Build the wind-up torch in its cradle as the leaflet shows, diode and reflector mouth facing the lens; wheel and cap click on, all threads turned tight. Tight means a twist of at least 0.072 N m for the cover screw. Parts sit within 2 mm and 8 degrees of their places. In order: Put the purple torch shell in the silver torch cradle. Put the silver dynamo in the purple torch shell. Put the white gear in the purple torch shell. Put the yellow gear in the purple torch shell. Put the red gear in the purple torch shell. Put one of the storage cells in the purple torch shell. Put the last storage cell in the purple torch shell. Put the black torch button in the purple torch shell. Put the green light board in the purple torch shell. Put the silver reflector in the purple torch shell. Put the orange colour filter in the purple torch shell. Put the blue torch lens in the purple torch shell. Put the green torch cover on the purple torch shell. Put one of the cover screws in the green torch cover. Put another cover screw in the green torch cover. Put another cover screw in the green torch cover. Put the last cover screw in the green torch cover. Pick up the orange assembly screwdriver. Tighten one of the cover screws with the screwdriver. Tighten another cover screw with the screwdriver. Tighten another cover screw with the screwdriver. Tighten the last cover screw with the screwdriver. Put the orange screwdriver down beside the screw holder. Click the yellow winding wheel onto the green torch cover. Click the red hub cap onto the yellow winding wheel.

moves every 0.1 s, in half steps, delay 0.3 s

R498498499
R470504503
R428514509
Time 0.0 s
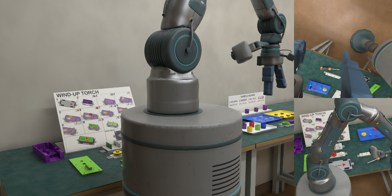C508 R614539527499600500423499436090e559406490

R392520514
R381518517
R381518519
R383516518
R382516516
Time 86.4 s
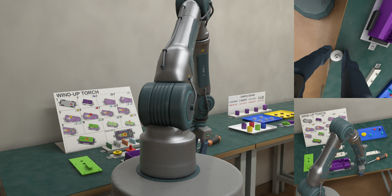C508 R546609553488597519447477582033e540458506

hold
R499492496
R498484499
R490482511
R481486525
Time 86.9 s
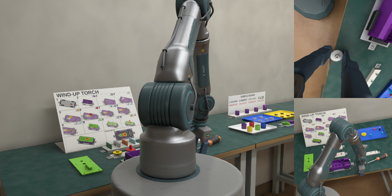C508 R546609553488597519447477582033e540458506

R473488531
R472484527
R481474517
R493466504
R500460498
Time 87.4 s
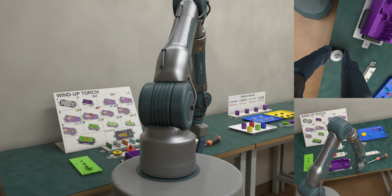C508 R543606557488598518447478582033e537457506

R497458495500502500500
R472462488494516499500
R444464481487532497500
R423470478486542493500
R412478476489546490500
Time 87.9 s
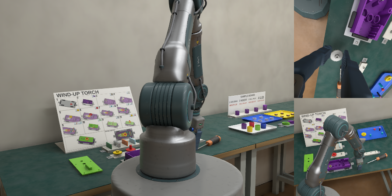C508 R540598559488597519448478582033e534452502

R405488474494548491500
R405492474500548492500
R407496473505546495500
R408500475510544498500
R408504477511542502500
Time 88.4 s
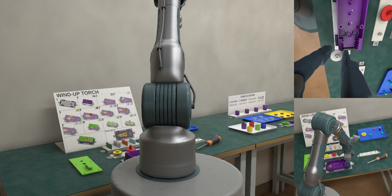C508 R522592554500599512478488597033e518446497

R412510478512540505500
R425518479512538507500
R440522484510530508500
R466516488506518507500
hold
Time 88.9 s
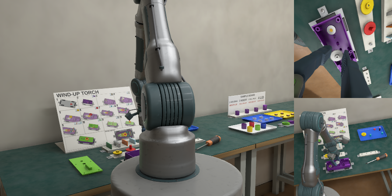C508 R498593549508598518514481597033e503445494

hold
R501498498500500500500
hold
R502496500
R502498500502500500500
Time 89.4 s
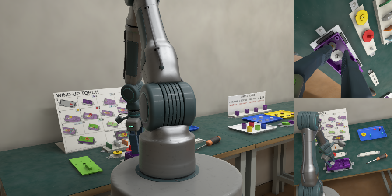C508 R491596546506597522529477593032e498446495

R502500500
R500504498
R500506498
R501506498
hold
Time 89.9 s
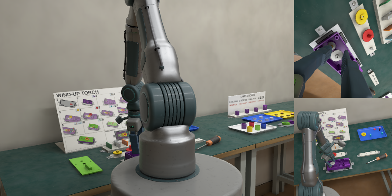C508 R491596547507597522529477593032e498446495

R501498498500500500500
R500498498
hold
hold
hold
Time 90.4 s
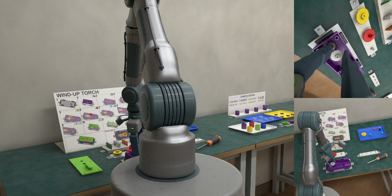C508 R491598547507597522529477593032e497447497

R500488498
R500482498
R499484496
hold
hold
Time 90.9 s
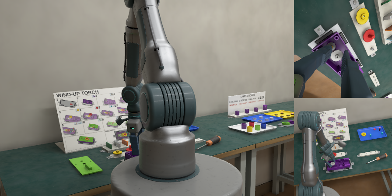C508 R491597547507597522529477593032e498447496

hold
R501496498
Re501504494
Re503508485
R500496498e505514478
Re507516471
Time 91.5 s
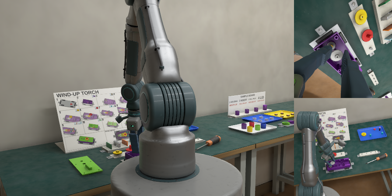C508 R491595547507597522529477593032e498446495

R500496498e507520468
Re508522467
Re508522467
Re507524469
Re507522471
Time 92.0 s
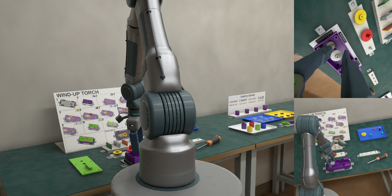C508 R491595547507597522529477593032e500449489

R500498498e505520478
R501500498e503516487
Re501510494
hold
hold
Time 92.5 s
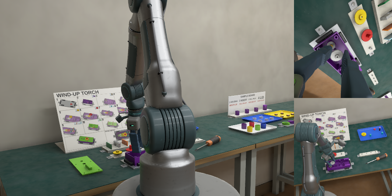C508 R491595547507597522529477593032e502454481

hold
R499498496
R499500496501500498500
R499502496
R499504496502500500500
R499506496
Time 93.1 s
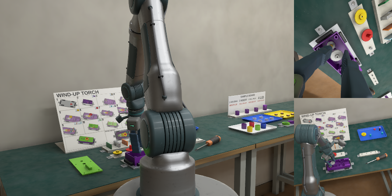C508 R491595547507597522529477593032e502455479

R500506498
R500506498
R500506498
R501508498
R500508498
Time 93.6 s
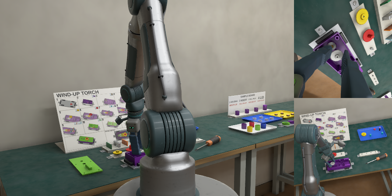C508 R491597546507597523528476593032e502456480

R500506498
R500506498
R500504498
hold
hold
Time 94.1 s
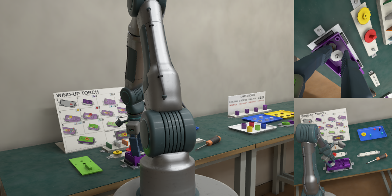C508 R491599547507597523529476593032e501457482

hold
R501498498500500500510
R501498498500500500504
hold
hold
R500490498
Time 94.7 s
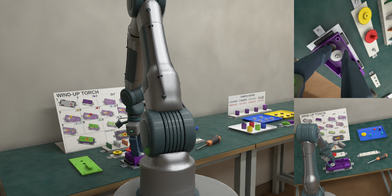C508 R491600547507597523528476593035e501457483

R500478500
R500468498
R499466496
R499474496
R500486498
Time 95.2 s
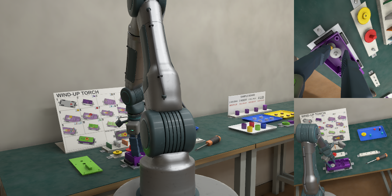C508 R491598547507597523528476593036e501456482

hold
hold
hold
hold
hold
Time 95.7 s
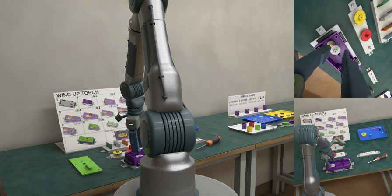C508 R491594547507597523529476593036e502455478

R502498500
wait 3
R484484510489498507524
R466474523477494516500
R451474535474492527500
R445484536477490532500
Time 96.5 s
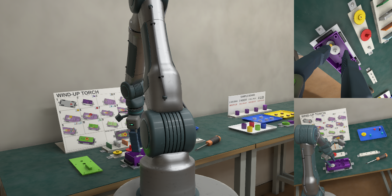C508 R491594547507597523528476593036e502455478

R443492538486490536500
R445496538495490538500
R449498537502490541500
R451500535508492541500
R453504534516494539500
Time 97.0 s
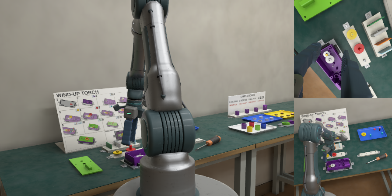C508 R479590555485599504524500597060e503458487

R457508533521496536500
R462514530524498533500
R471520524526500531500
R486516512519502518500
R497506503510502508500
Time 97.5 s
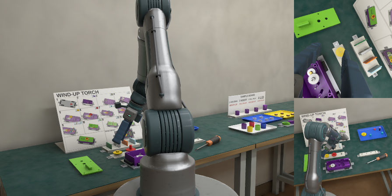C508 R466590565453588509517499599060e506463496

hold
hold
R501518496500500500490
R500534498
R500542498
